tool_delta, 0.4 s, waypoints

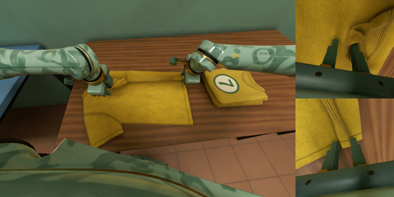R 177 393 348, 1 91 42, 4 -42 91, 24. L -178 393 273, 0 97 25, 3 -25 97, 26. Base. Head 14 60. Camera 423, 0 87 50, 100 0 0

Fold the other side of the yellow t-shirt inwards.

R500498498506500500500 L500497500504500500500 E499500
